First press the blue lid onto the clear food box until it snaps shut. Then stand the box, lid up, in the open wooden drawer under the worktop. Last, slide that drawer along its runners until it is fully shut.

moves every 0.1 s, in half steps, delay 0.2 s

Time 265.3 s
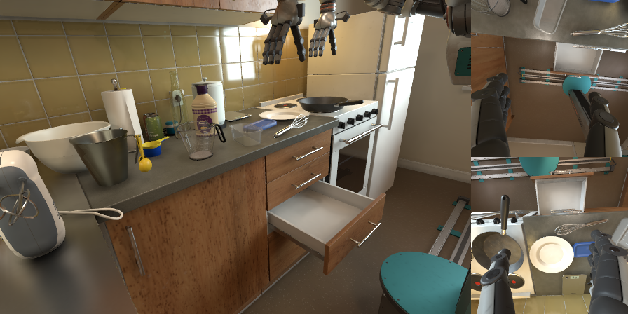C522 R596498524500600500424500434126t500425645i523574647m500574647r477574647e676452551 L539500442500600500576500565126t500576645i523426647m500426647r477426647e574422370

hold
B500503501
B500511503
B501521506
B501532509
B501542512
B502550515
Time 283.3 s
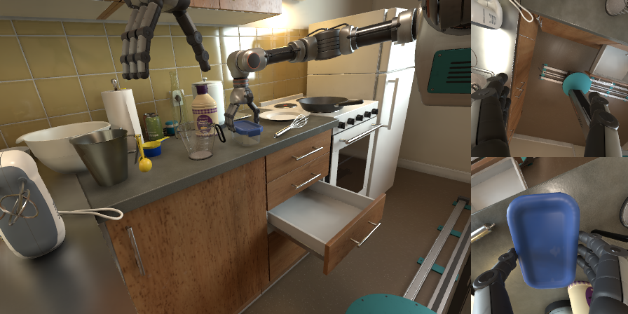C522 R502556478500600500408500460093t500440645i523551647m500550647r477550647e587489496 L472500359500600500563500578126t500576645i523426647m500426647r477426647e520421293

R554430471500514498500e532460536
R584468456498524500500e551482555
R603494451498538500500e561494558
R607498449498550500500
R608502447498558498500
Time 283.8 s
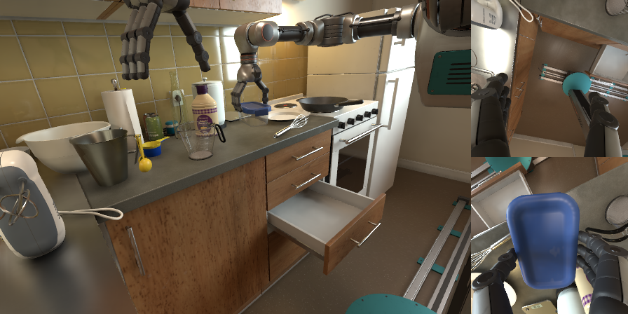C522 R516538471499600500404499472093t500440645i523550647m500550647r477550647e597480507 L472500358500600500563500578126t500576645i523426647m500426647r477426647e520422293

R606500447498562498500
R606504447499564496500
R605510449498564498500
R600532458498560498500
R593556470498552498500
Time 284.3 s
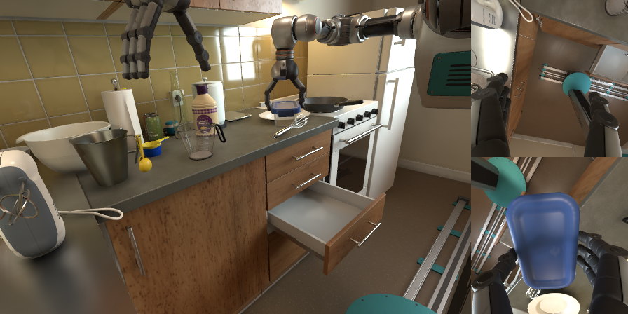C522 R545539457499600501404499528093t500440645i523550647m500550647r477550647e610481516 L472500359500600500563500578126t500576645i523426647m500426647r477426647e520422293

R574580487498540498500
R556598503498528498500e536558515
R541608513498516498500
R530610518498510500500
R527610522500508500500
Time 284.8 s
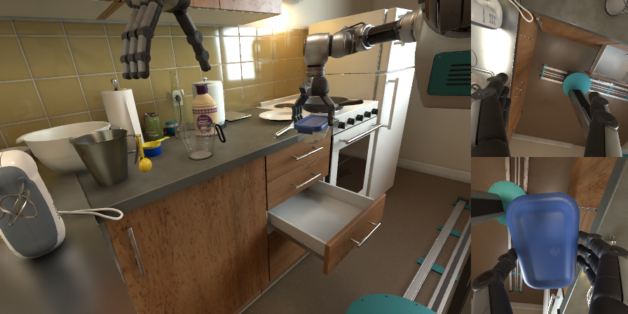C522 R565559453500600500422500562093t500440645i523550647m500550647r477550647e619495520 L472500359500600500563500578126t500576645i523426647m500426647r477426647e520422293

R527610522500508500500
R525610521500508500500e538558499
R525610521500508500500e535554494
R525610521500508500500e535554492
R527610522500508502500e536552490
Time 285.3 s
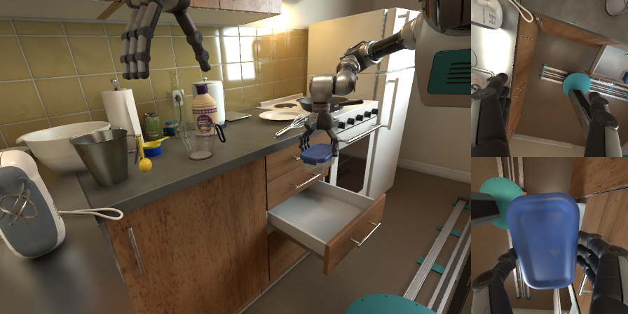C522 R573589459500600500427501569093t500440645i523550647m500550647r477550647e630513520 L472500359500600500563500578126t500576645i523426647m500426647r477426647e520422293

R527610522500508502500
R525610523500508502500
R525608523502508500500
R523602521502508500500e521546480
R518584516500506502500e514534484
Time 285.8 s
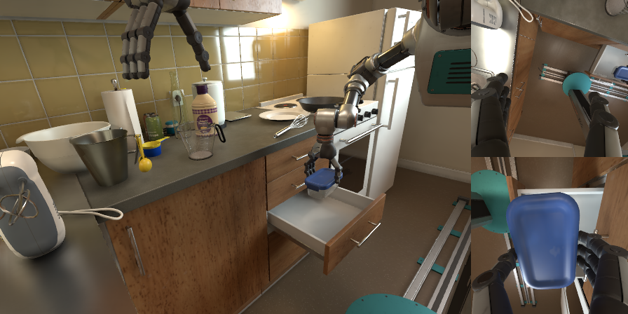C522 R580620465501600499433501574093t500440645i523550647m500550647r477550647e638527516 L472500359500600500563500578126t500576645i523426647m500426647r477426647e520422293

R515560512500506502500e512524487
R507530507
hold
hold
R500498500
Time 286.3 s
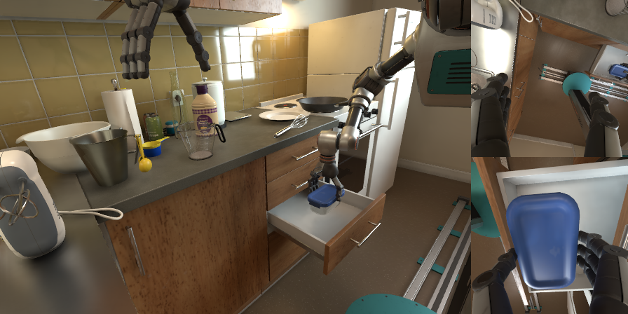C522 R584637468500600500436500577093t500440645i523550647m500550647r477550647e640533513 L472500359500600500563500578126t500576645i523426647m500426647r477426647e520422293

R500504500
R500524502
R498546502
R498570500502500502500
R498586502e485542462
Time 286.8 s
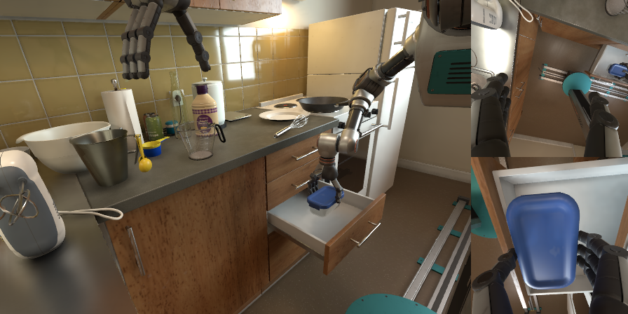C522 R584642468500600500436500577093t500440645i523550647m500550647r477550647e640536511 L472500359500600500563500578126t500576645i523426647m500426647r477426647e520422293

R498590502502498502500e481542459
R498584504
R498564502
R500544500
R500530500
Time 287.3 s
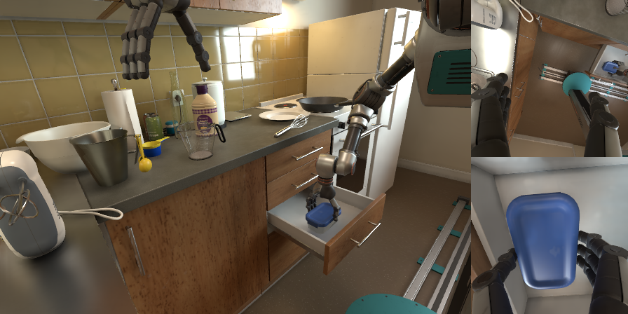C522 R583665469499600501436499577093t500440645i523550647m500550647r477550647e636547500 L472500359500600500563500578126t500576645i523426647m500426647r477426647e520422293

R500522500t500510501i500496500m500494500r500495500
R500512500t500503501i500499500m500498500r500498500
Rt500499500i500501500m500501500r500501500
Rt500499500i500502500m500502500r500502500
Rt500499500i500502500m500502500r500502500
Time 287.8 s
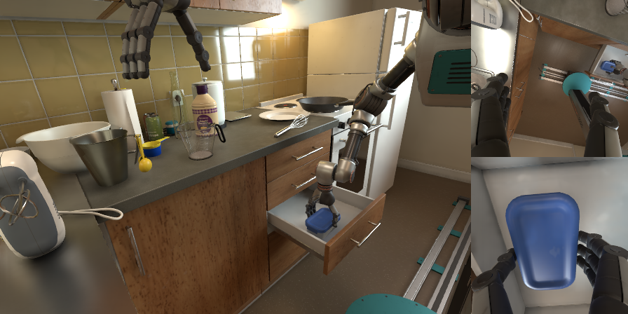C522 R583670469499600501436498577095t500438645i523551647m500551646r477551647e635550497 L472500358500600500563500578126t500576645i523426647m500426647r477426647e520422293

Rt500498500i500503500m500502500r500503500
Rt500495500i500506500m500507500r500507500
Ri500508500m500509500r500509500
Rt500499500
Rt500502500i500504500
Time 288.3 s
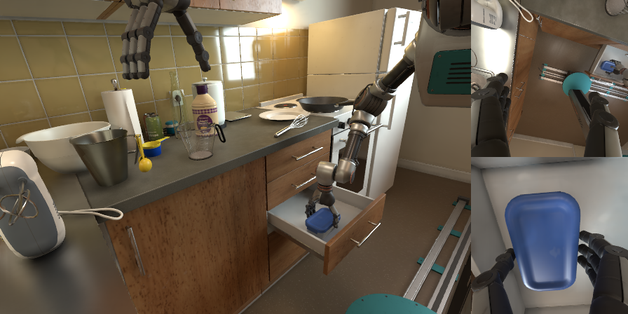C522 R583670469499600501436498577106t500434645i523558647m500558647r477558647e636550497 L472500359500600500563500578126t500576645i523426647m500426647r477426647e520422293

Rt500503500
hold
R500496500
R502476496
R505452495e506474529
R507432491e511464540
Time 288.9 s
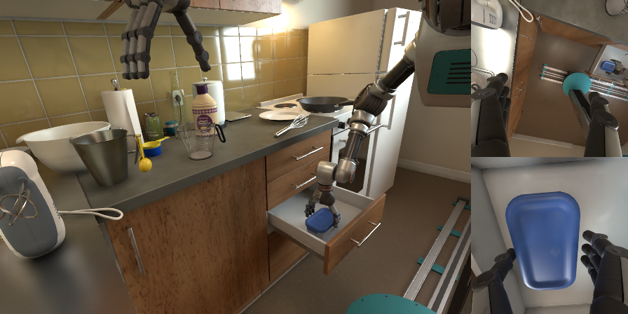C522 R584668468499600501436498577107t500437645i523561647m500561646r477561647e636549498 L472500359500600500563500578126t500576645i523426647m500426647r477426647e520422293

R512422487498500498500e517462540
R510432487e516468534
R505450491e509478523
R503474494e504488513
hold
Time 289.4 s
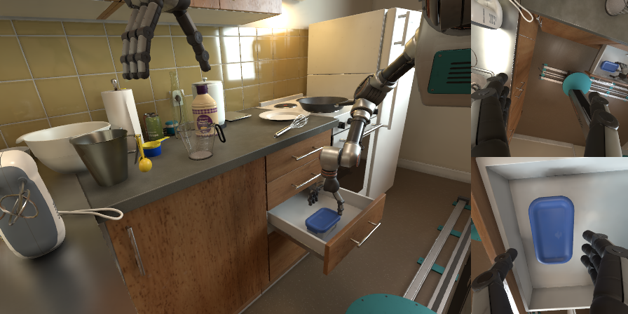C522 R586650466499600500436499577107t500437645i523561647m500561646r477561647e640541507 L472500359500600500563500578126t500576645i523426647m500426647r477426647e520422293

hold
hold
R521500480500502500500
R543498461
R564496444502500502500e535518492
R576498429e540524487
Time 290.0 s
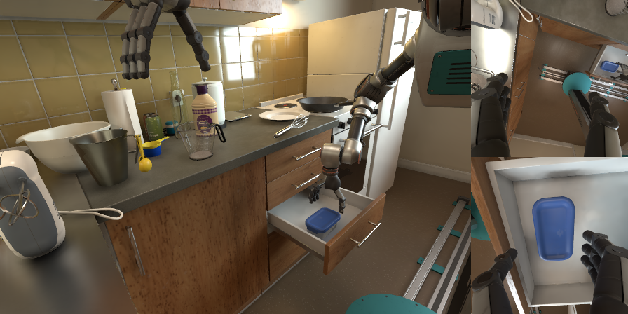C522 R589649463500600500437499577107t500437645i523561647m500561646r477561647e643542507 L472500359500600500563500578126t500576645i523426647m500426647r477426647e520422293

R585498422502500502500e545530480
R587496420e545532476
R587496418502500502500e544534471
R585502420e543536465
R578518429502500502500e536538458
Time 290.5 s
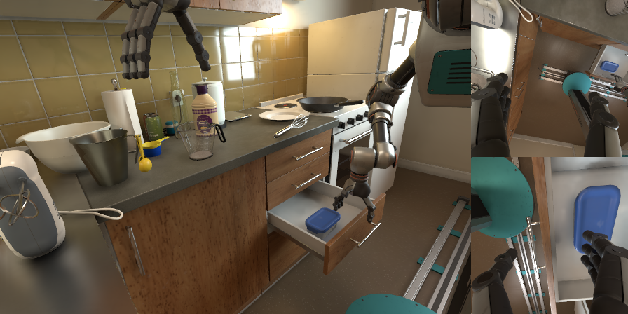C522 R610648443498600502437497577107t500437645i523561647m500561646r477561647e655549502 L472500359500600500563500578126t500576645i523426647m500426647r477426647e520422293

R566540442504500502500e526538455
R537564464e512534455
R509578491e499526462
R488562513502500500500e489514478
R478538527502500502500e486504496
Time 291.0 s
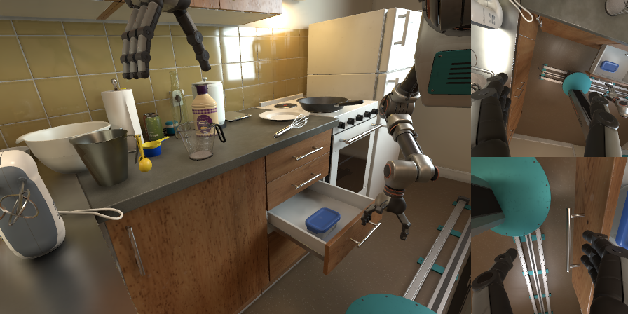C522 R626658428496600504437494577107t500437645i523561647m500561646r477561647e660559490 L472500359500600500563500578126t500576645i523426647m500426647r477426647e520422293

R476518531502500502500e489496507
R474506533502500502500e491492511
R466504542503500504500e488490513
R452506560507500507500e484488516
R445508570509502507500i500502499m500503500e482488516
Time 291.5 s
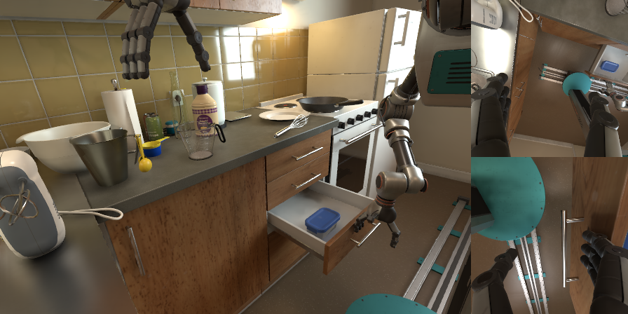C522 R621666435494600506437491577105t500437645i523560647m500559647r477560647e657558491 L472500359500600500563500578126t500576645i523426647m500426647r477426647e520422293

R440508573509502507500r500503499e480488516
R440506575511500507500i500503498e480488514
R440506575511500509500i500503499m500503499e480490512
R440506573511500509500i500504499m500503499r500503499e479490509
R440506573511500509500e479492507
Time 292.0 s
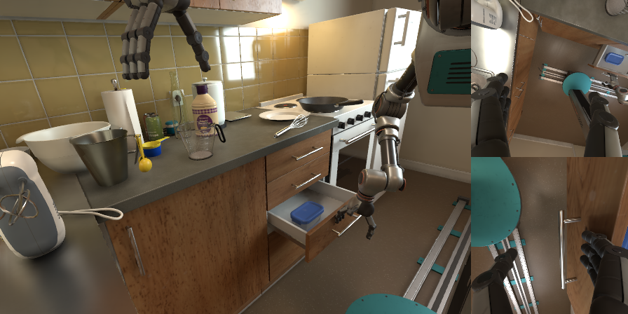C522 R606668453487598515438480576106t500436645i523560647m500561647r477560647e652555495 L472500359500600500563500578126t500576645i523426647m500426647r477426647e520422293

R440506573511500509500e479494505
R438506573511502509500i500504499e478496501
R440506573511502509500r500504499e476496499
R440506573511500509500m500504498e476498497
R445506568509500507500e476500495
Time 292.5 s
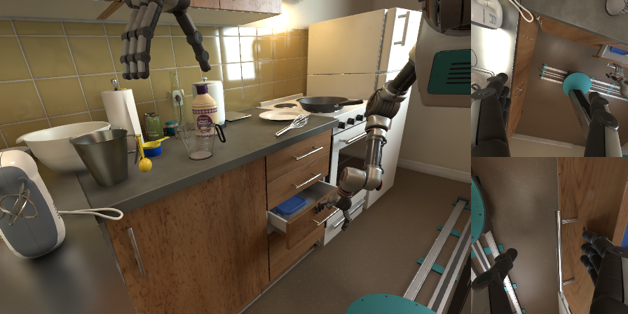C522 R590670472479595525440468574106t500437645i523561647m500560647r477561646e646554495 L472500359500600500563500578126t500576645i523426647m500426647r477426647e520422293

R452504558507500507500m500504499e478500495
R462502547507500505500i500504500r500503500e482500496
R469502540505500505500e485502494
R474502531503500504500e487500494
R479502525504500502500
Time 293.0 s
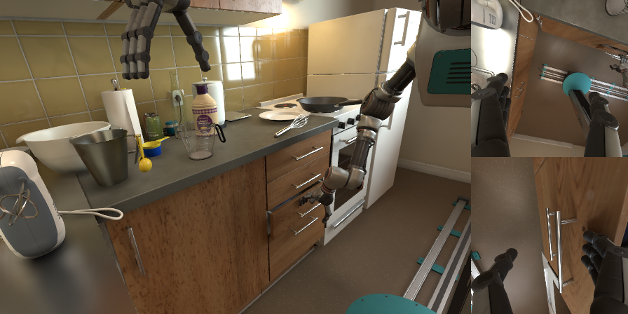C522 R577672488474591532442459571108t500437645i523562646m500563646r477563646e641554494 L472500359500600500563500578126t500576645i523426647m500426647r477426647e520422293

Ri500499500m500499500r500499500
R497500506i500499500m500498501r500498500
hold
hold
R514498486r500501500
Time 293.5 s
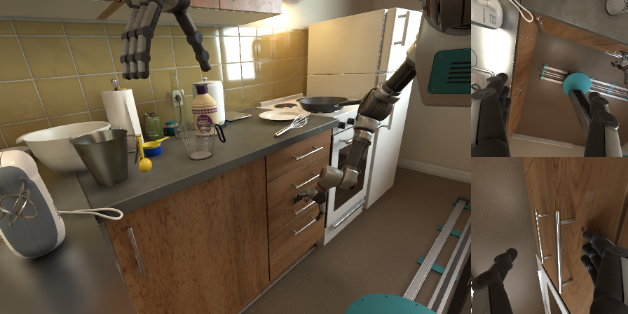C522 R574672492472590533443456570107t500436644i523561647m500561647r477561647e639554493 L472500358500600500563500578126t500576645i523426647m500426647r477426647e520422293

R529492465t500497500i500505499m500505500r500504500
R543482447t500492501i500509500m500509500r500509500
R550472440t500491502i500507501r500509501e532496516
R552468438t500494501i500507500m500508499r500507500e530494516
R548468442t500495500i500505500m500505500r500505500e529498510
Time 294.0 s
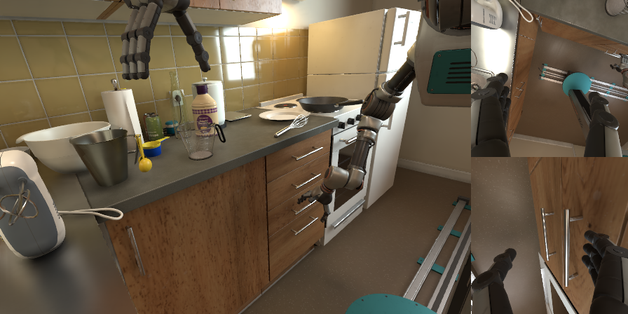C522 R581669484472590533443457570119t500431645i523568647m500568647r477568647e645554496 L472500359500600500563500578126t500576645i523426647m500426647r477426647e520422293

R540474453t500497499e526500503
R529482465e516500500
R514492482
hold
R500500498
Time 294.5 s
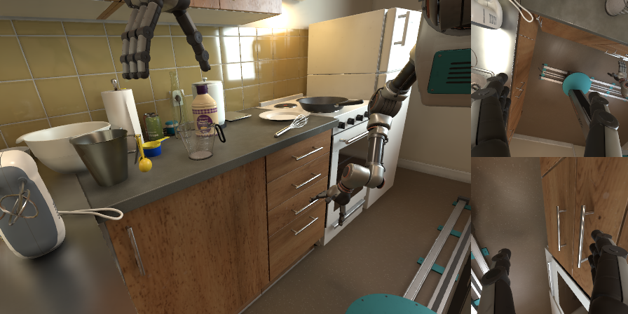C522 R591662471472590533443456570126t500425645i523574647m500574647r477575647e651553497 L472500359500600500563500578126t500576645i523426647m500426647r477426647e520421293

hold
hold
hold
hold
hold
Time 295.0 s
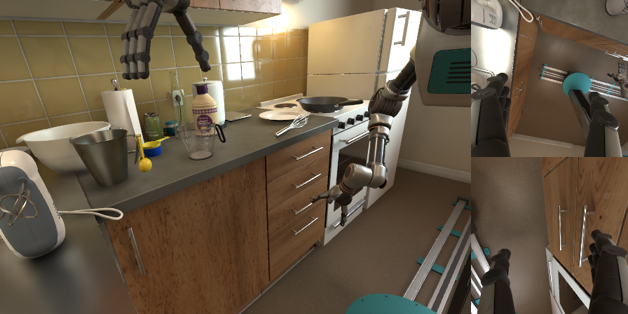C522 R591662471472590533443457570126t500424645i523574647m500574647r477574647e651553497 L472500359500600500563500578126t500576645i523426647m500426647r477426647e520421293

hold
hold
hold
hold
hold
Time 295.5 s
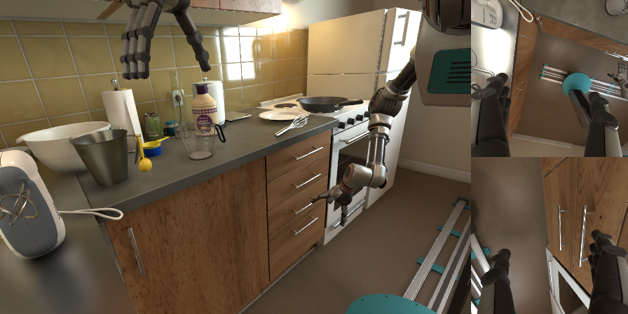C522 R591662471472590533443457570126t500424645i523574647m500574647r477574647e651553497 L472500359500600500563500578126t500576645i523426647m500426647r477426647e520421293

done
